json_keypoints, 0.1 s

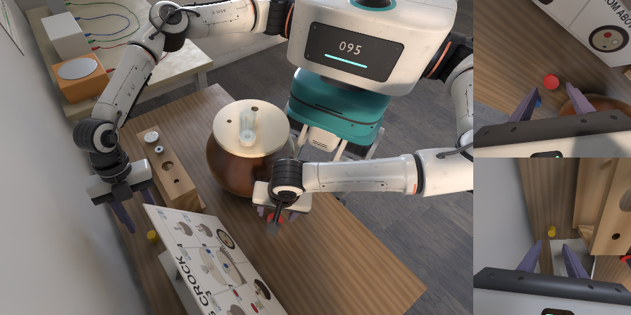R 654 -265 833, 16 24 -96, -81 58 1, 53. L 434 -1 774, -17 -6 -98, 35 -94 0, 72. Base. Camera 748 75 1441, -51 -33 -80, -53 85 -1
{"right": {"points": [634.9, -294.0, 947.7, 683.5, -286.5, 832.4, 624.4, -244.4, 833.1]}, "left": {"points": [453.5, 6.1, 892.1, 449.6, -43.8, 773.9, 417.5, 42.0, 774.2]}, "base": [0.0, 0.0, 0.000]}

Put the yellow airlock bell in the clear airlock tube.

{"right": {"points": [634.1, -291.4, 915.7, 685.9, -288.4, 801.6, 632.3, -239.4, 801.6]}, "left": {"points": [453.5, 6.1, 892.0, 449.6, -43.9, 773.8, 417.4, 42.0, 774.1]}}
